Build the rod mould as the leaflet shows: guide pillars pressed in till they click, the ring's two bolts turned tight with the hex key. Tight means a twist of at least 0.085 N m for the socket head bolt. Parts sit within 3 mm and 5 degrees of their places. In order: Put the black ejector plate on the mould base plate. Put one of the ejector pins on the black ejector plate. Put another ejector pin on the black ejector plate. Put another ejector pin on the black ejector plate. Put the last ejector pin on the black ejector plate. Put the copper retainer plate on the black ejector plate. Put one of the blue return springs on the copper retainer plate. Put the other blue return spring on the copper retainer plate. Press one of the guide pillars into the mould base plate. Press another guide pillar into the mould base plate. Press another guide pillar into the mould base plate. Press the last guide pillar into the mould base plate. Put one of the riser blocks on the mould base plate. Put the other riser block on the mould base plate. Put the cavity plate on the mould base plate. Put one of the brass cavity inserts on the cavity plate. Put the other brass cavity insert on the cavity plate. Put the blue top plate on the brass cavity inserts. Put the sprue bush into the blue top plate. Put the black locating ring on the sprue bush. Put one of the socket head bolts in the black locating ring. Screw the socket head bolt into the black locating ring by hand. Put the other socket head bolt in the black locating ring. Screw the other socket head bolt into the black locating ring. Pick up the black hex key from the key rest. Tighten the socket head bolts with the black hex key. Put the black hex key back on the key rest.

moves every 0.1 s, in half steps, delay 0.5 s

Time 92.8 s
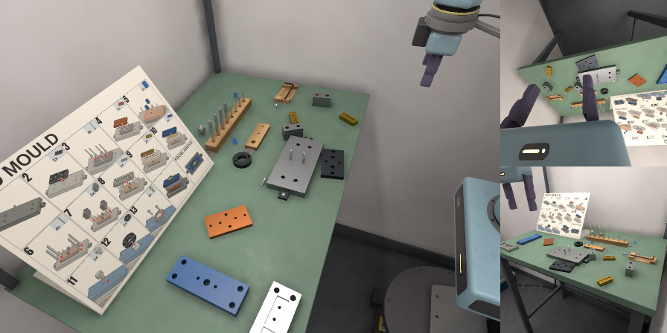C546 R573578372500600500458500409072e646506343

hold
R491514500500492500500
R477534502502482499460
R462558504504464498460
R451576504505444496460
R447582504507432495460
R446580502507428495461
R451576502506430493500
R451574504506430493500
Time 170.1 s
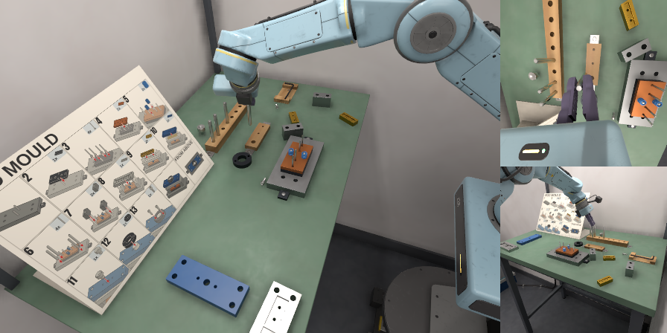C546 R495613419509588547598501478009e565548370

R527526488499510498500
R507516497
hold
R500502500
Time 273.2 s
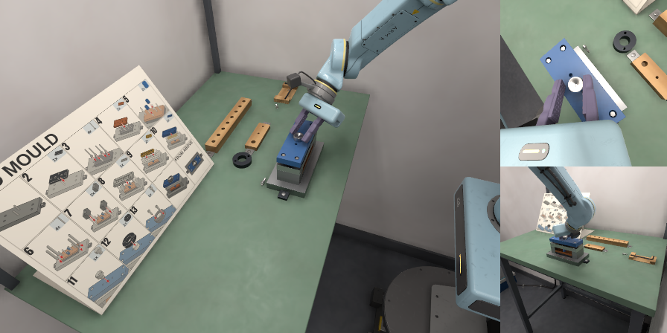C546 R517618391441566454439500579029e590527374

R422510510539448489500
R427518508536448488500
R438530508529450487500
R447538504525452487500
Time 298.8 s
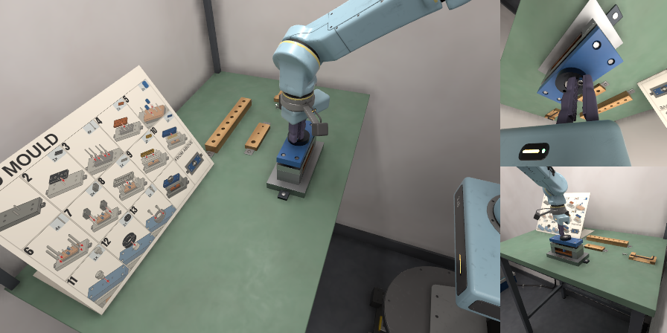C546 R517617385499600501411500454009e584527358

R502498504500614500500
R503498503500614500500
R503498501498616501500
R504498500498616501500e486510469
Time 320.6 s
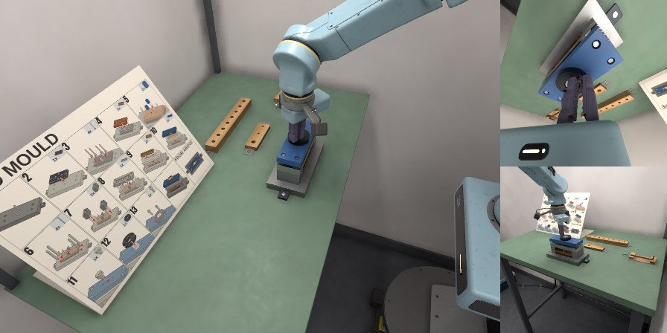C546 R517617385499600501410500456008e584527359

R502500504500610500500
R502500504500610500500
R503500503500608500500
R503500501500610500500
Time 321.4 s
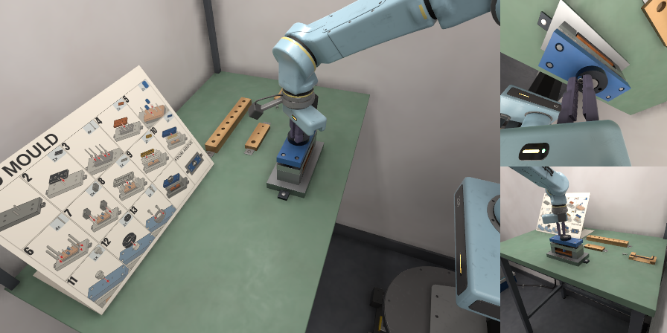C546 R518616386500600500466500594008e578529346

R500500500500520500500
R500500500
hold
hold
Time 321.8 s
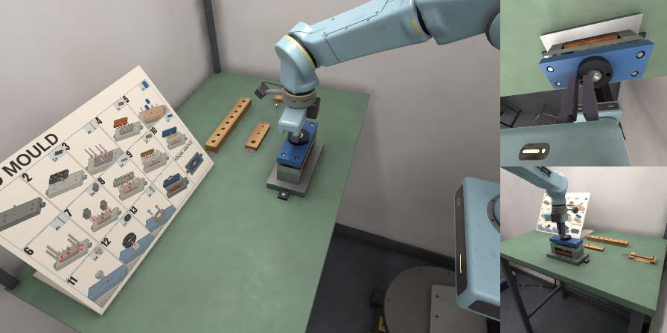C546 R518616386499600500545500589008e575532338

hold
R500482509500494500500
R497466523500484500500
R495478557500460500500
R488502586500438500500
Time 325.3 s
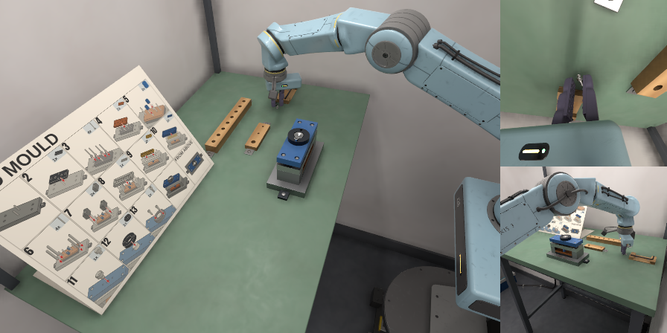C546 R511642456500600501400500491013e568571401

hold
hold
hold
hold
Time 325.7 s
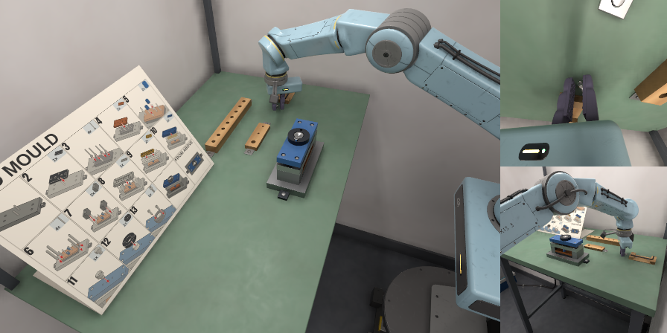C546 R511644455500600501400500491013e568571401

hold
R499474494496502500500
R503450481487504499500
R510436448464508498500
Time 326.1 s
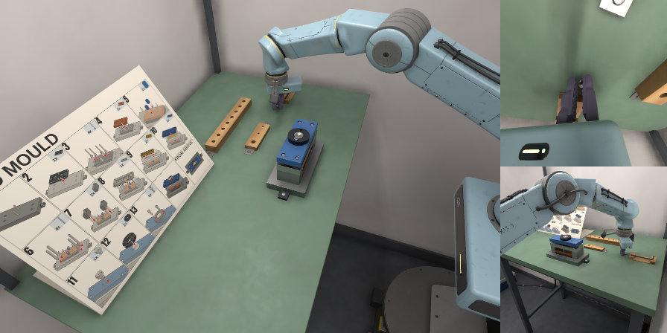C546 R511644455500600501400500491009e568571401

R514436417445512498500
R516438403436514498500
R517446399432516499500
R514452402429516503500
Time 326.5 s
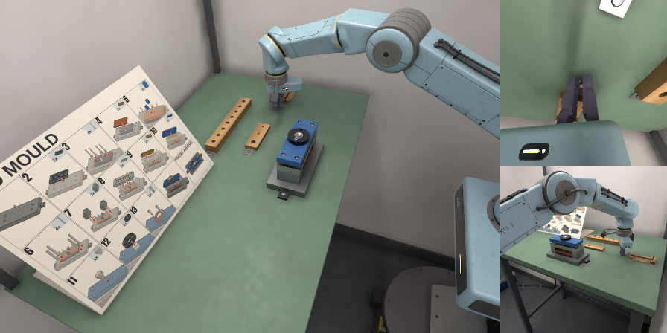C546 R511642455500600499400500492009e568570401

R515452404428516505500
R515452404429516507500
R514450402432514508500
R515450400432514510500
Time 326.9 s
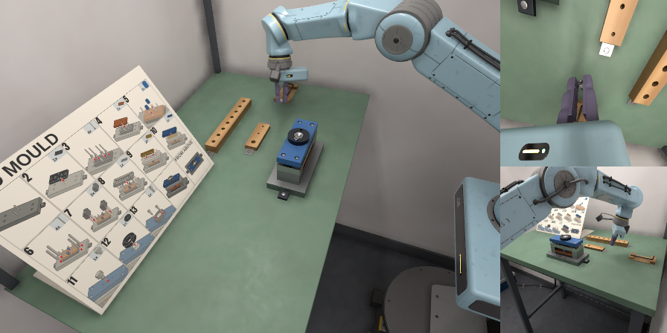C546 R514628439499594465400500501009e573565402

R516456401435514511500
R514476417450512511500
R510496439466508508500
R505506467484504503500
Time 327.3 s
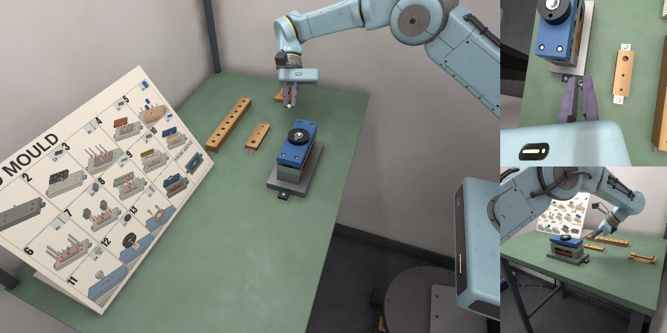C546 R517618418489564424401499514009e579559405

R502510490
hold
hold
hold
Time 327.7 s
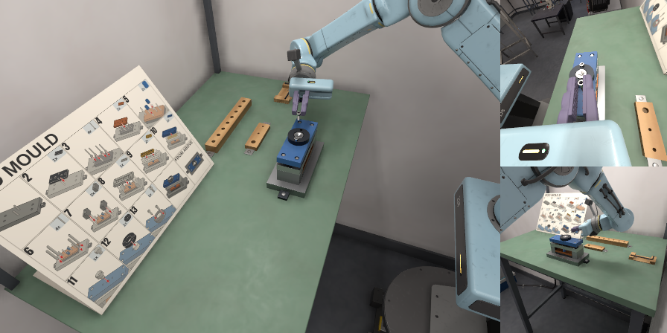C546 R520609398476523406403500524009e586552405

hold
hold
hold
hold
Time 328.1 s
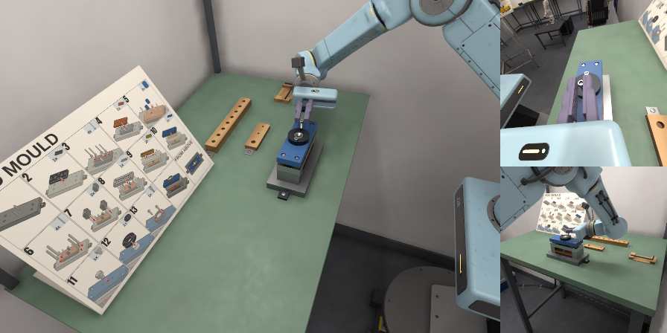C546 R521610393474516405403500526009e586552405

R500502500
R500506500
R498508501
R498510501
R500510500
R502510499
R500508500
R500508500
R500510500
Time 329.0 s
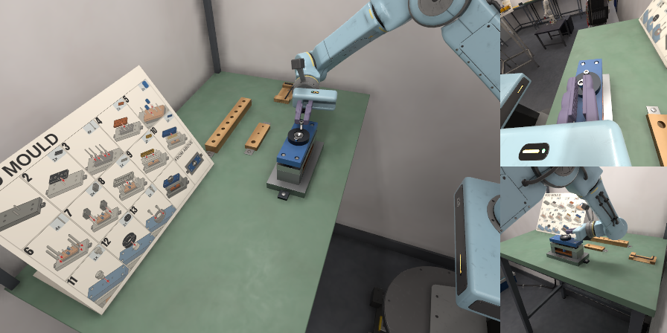C546 R521611393474516405403500526009e585552406

R500510500
R500508500
hold
hold
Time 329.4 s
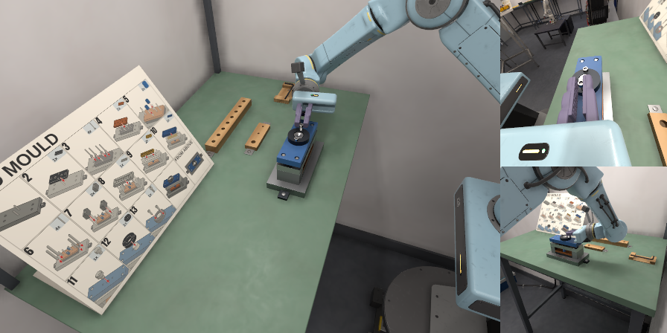C546 R521614393474516405403500526009e585554406

R500500500
hold
hold
hold
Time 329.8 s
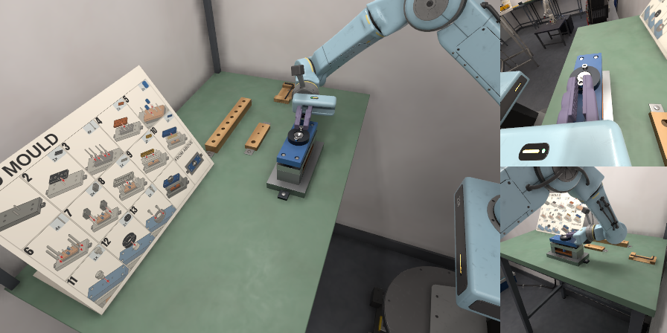C546 R521615393474516405403500526009e584555407

R500500500500500500510
R500500500500500500506
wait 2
R500500500504496498500
R498502501518484496500
R498502501534470494500
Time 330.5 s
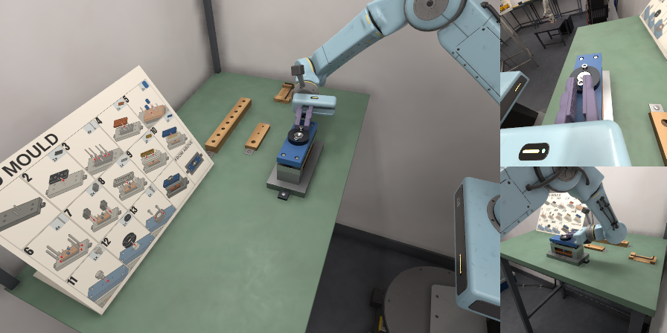C546 R521615393474516405403500526014e584554407

R499500498550458495500
R499498498561450499500
R499498498563446505500
R499500498564444511500
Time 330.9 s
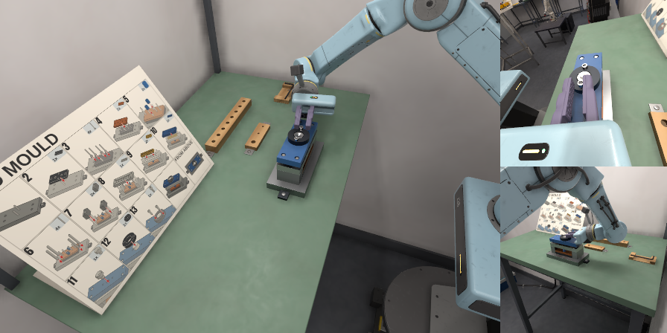C546 R521615393477519404403500523015e584554406

R501502497563444518500
R501500497559442524500
R501502497552438529500
R503502497545436533500
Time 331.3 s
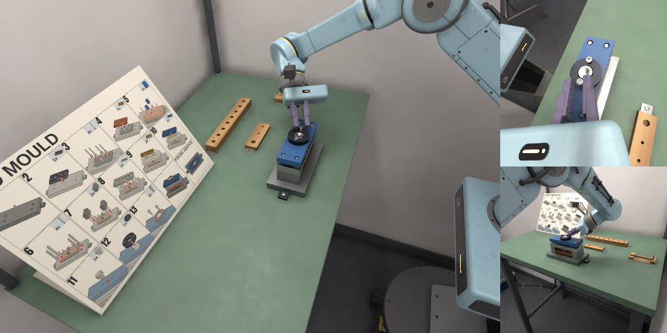C546 R520615393508555417401500490015e579552399

R503502497539432535500
R504502498531428536500
R504502498522424536500
R505500498514416531500
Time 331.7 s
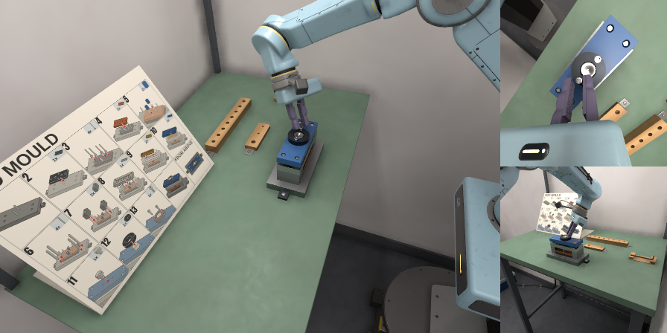C546 R520615393525587458414499448015e577543385

R505500498504404520500
R506502499500396511500
R507500501500394504500
R507498501500394500500
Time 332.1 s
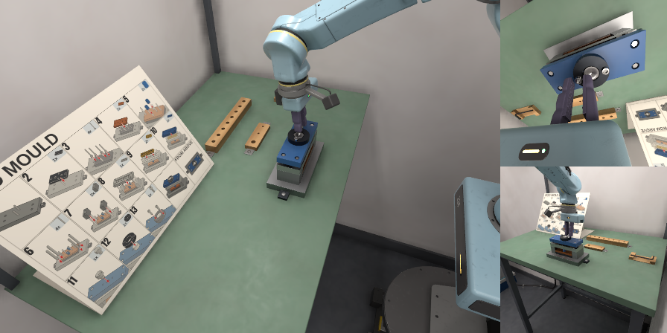C546 R521616393512599494453500412015e584532375

R504500505500394500500
R505502507500394500500
R505500507500392500500
R502500505500394500500
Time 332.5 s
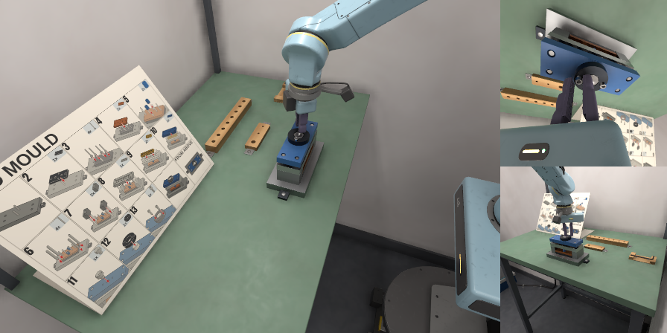C546 R522616393499600500526501403015e592527376

R501500506500392500500
R499500507500394500500
R499500507500396500500e509516535
R498502505500406500500
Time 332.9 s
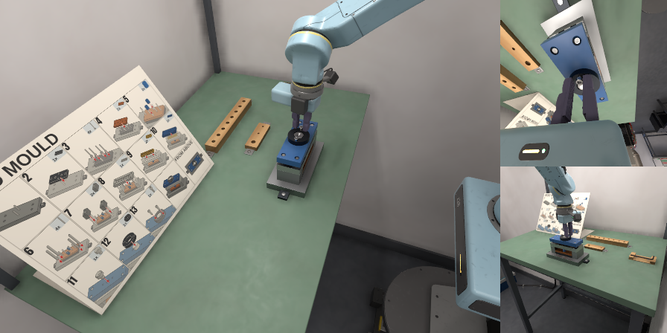C546 R523616393500600501588500453015e594528382

R497500503500428500500
R496500502500450500500
R498500501500474500500
R501500502500490500500
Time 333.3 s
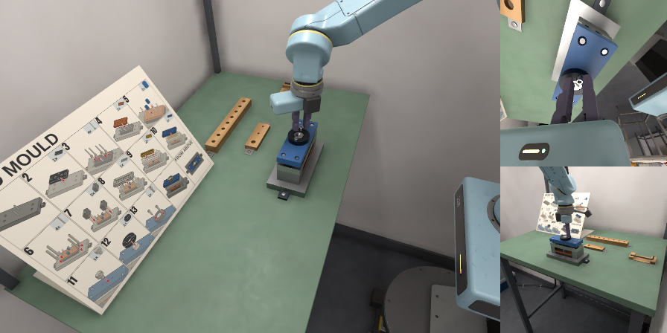C546 R523616395500600501595500533015e596530388

R500500500
hold
hold
hold
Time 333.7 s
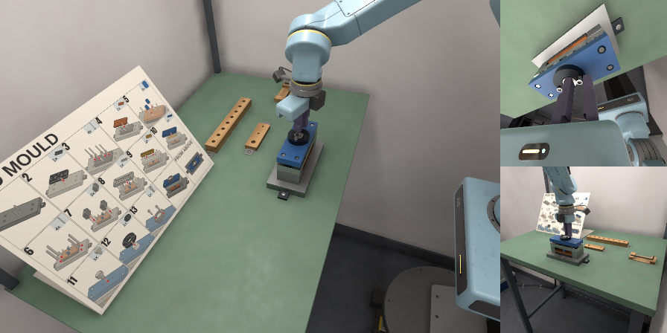C546 R523616395500600501568499574015e597533394

hold
R499502498
R498504496500500500494
R499504498
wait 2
R500500500500500500497
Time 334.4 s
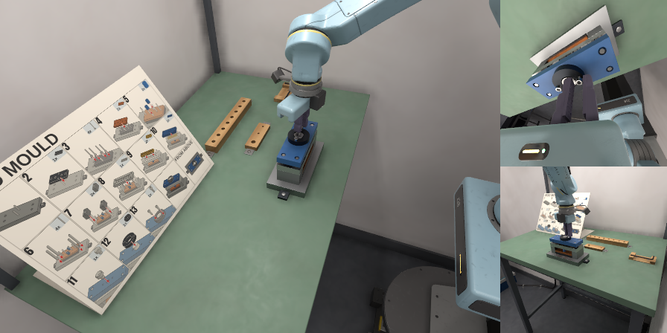C546 R523616396500600501566499575015e597533394

hold
R500500500500508500500
R502500499500544500500
R503500497500584500500
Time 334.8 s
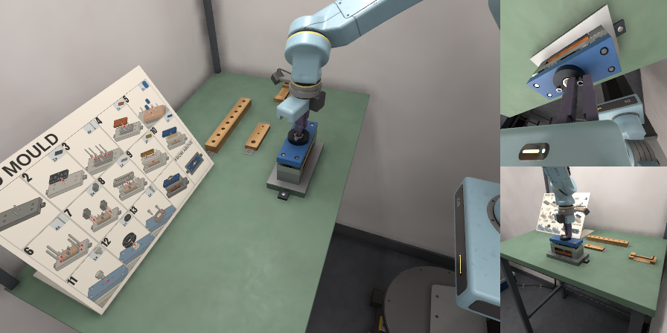C546 R523617395500600501566499575009e597533394

R502500495500602500500
R500500496500604500500
R500500496500606500500
R500500496500608500500
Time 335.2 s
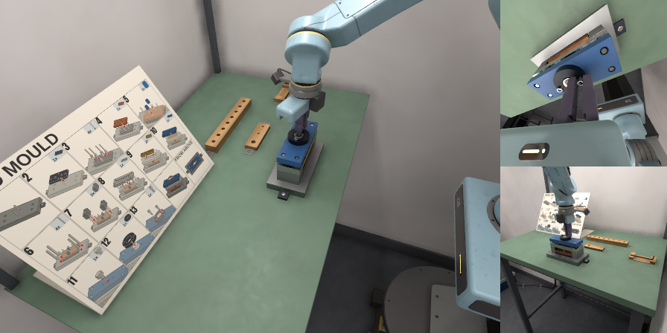C546 R523617395500600501568500574009e597533394

R498500495500606500500
R498500495500604500500
R496500495500606500500e492494477
R496500495500608500500
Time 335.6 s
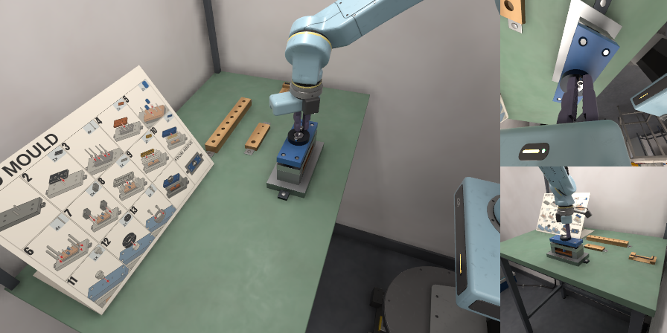C546 R523617394500600501599500512009e596530388

R495500498500610500500
R495500498500610500500
R493500499500608500500
R494500501500610500500
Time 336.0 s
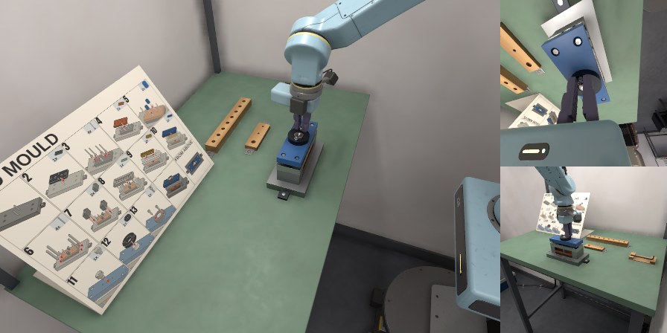C546 R523617394500600501576501435009e594528381

R494500501500610500500
R495500502500610500500
R495500502500610500500
R495500504500610500500
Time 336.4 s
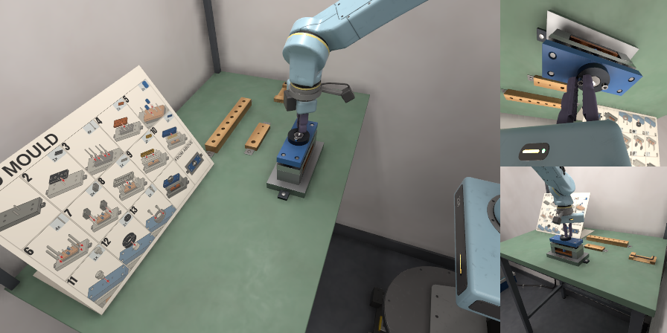C546 R522617393499600500503501400009e591527375

R497500503498612501500
R498500505498610501500
R500500504500610500500
R500500504500610500500e490502478
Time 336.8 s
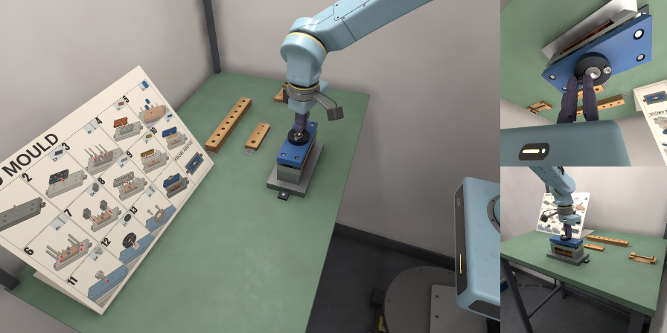C546 R521617393500600501427500432009e588526369

R502500504500614500500
R502500504500616500500
R503500503498616501500
R503500503498616501500
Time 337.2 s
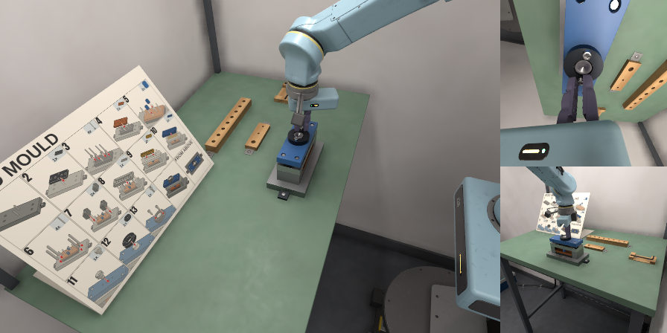C546 R521617394499600500401499510009e585527363

R504500500500616500500
R504500500500614500500
R504500498500616500500
R504500498500592500500
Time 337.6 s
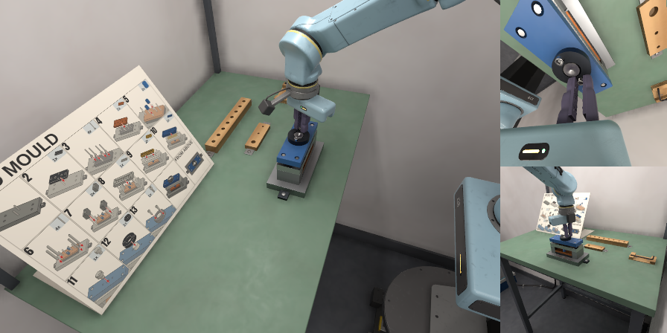C546 R521617395500600501443499582009e582527357

R502500499500556500505
R500500500500528500500
hold
R499500498
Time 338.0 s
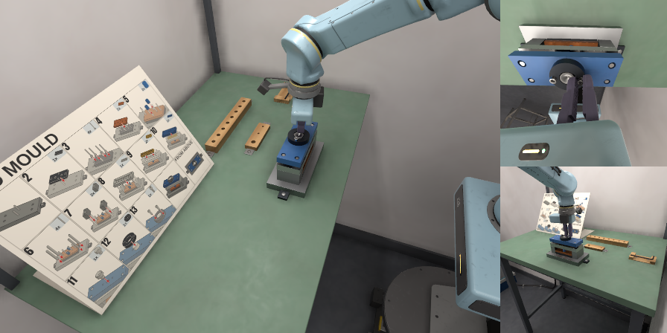C546 R522617395499600500529500596009e579529350

hold
hold
R498500501500450500500
R497500503500400500500
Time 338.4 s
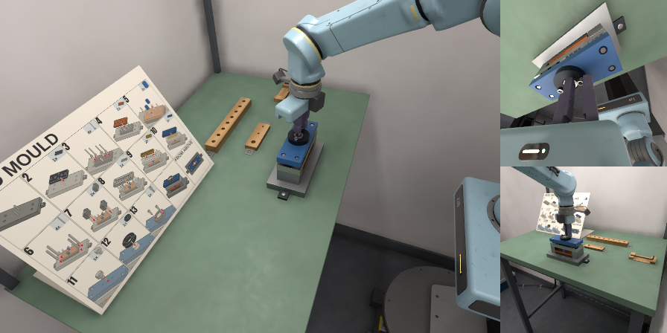C546 R523617395499600500571500571014e577531345

R495500504500384500500
R495500502501382502500
R494498501500384500500
R494498501500386500500
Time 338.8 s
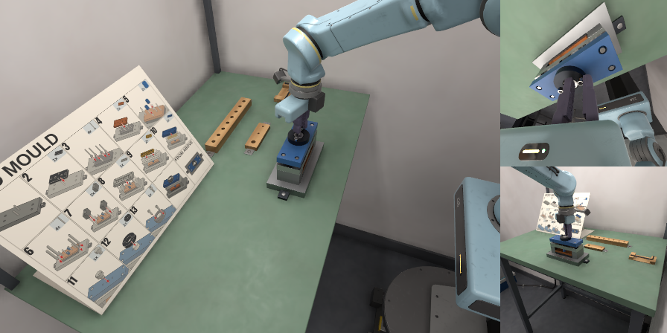C546 R523617395500600500567500574014e577531345

R495500498500384500500
R496500495500384500500
R497500493500384500500
R498500495500386500500
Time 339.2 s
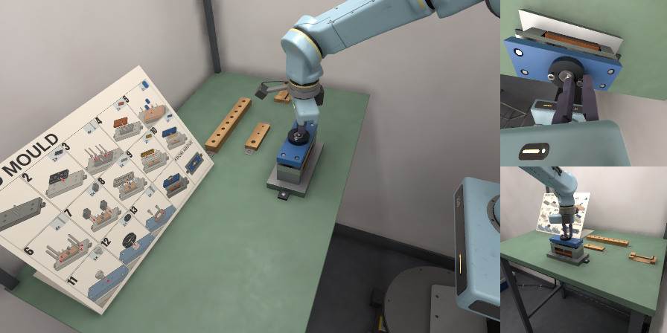C546 R522617396499600501486499599014e580528352

R499500494502386499500
R499500494502388499500
R502500495500390500500
R503500497500392500500
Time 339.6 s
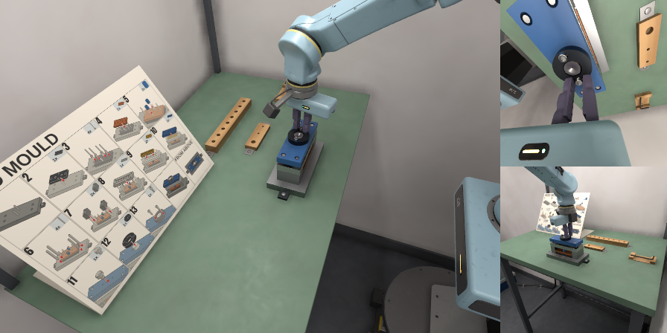C546 R520617395499600500414499551014e583527359

R505500496500390500500
R504500494500390500500
R505500498500390500500
R506500499502390499500
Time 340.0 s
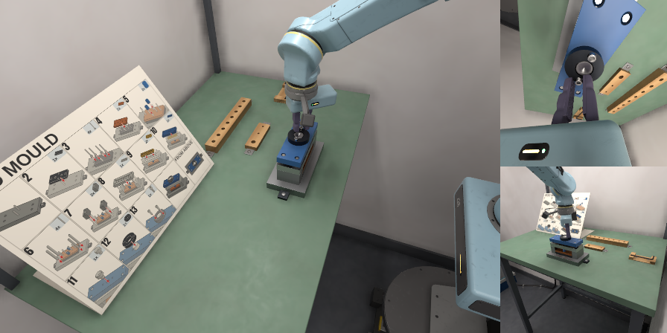C546 R520617394499600501405500468014e586527365

R506500499500390500500
R506500499500390500500
R505502502500392500500
R503500503500394500500e515506535
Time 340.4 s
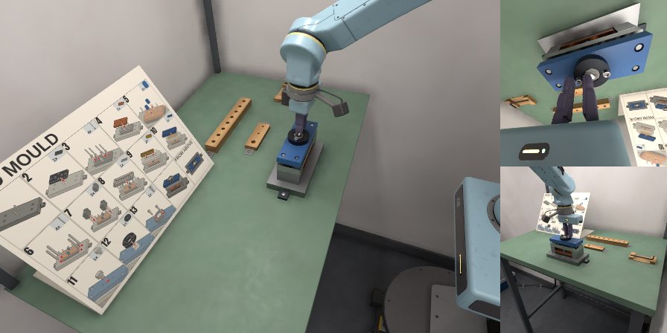C546 R521617393499600500462500407014e589526371

R504500505500396500500
R505500507500396500500
R502500505500394500500
R501500506500396500500
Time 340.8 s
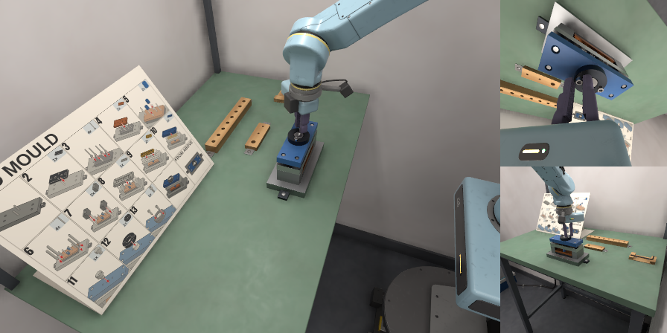C546 R523617393500600501544501410014e592527376

R499500507500396500500
R498500505498394501500
R498500505498396501500
R497500503500418500500
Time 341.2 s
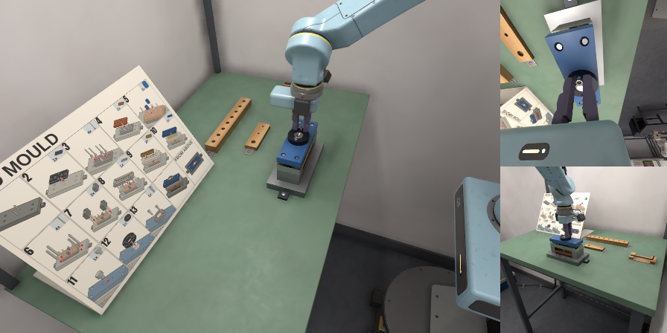C546 R523617394500600501596500471014e595528384

R496502502500450500495
R497500499500476500500
R500500500500492500500
R500500500500500500497
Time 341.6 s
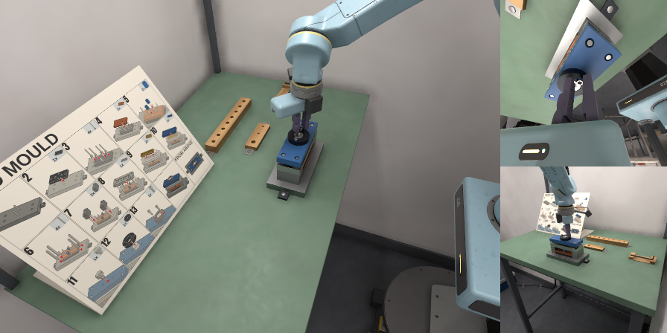C546 R523617395500600500587500549014e596531390

hold
hold
hold
hold
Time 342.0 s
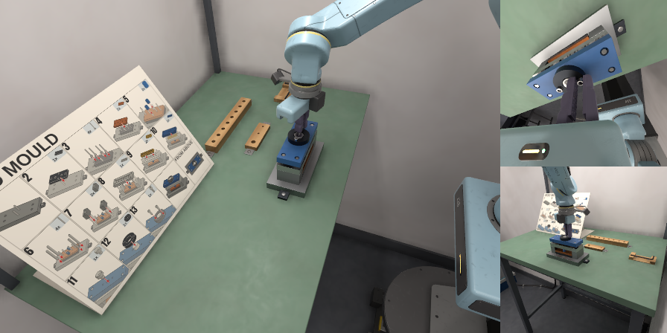C546 R523617395500600501566500575009e597533393

R501500497500544500500
R503500497500590500500
R502500495500606500500
R500500496500604500500
R499500494500604500500e494490476
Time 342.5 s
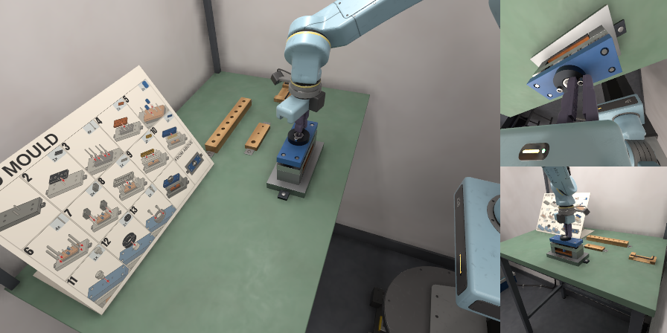C546 R523617395500600501566500575009e597533393

R498500495500606500500
R498500495500604500500
R496500495500604500500
R496500495500606500500
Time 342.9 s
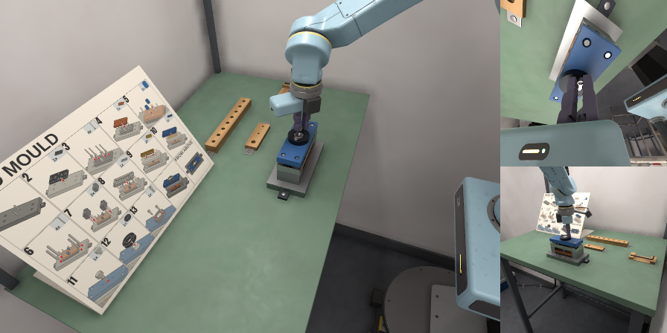C546 R523617395500600501598500521009e596530389

R494498496500608500500
R494498496500608500500
R492498497500610500500
R493498499500610500500
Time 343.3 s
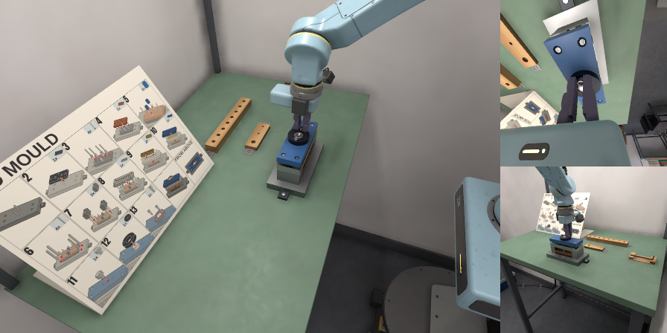C546 R523617394500600501583501444009e594528383

R492498501501610502500
R492498501501610502500
R493498503500610500500
R495498502500610500500
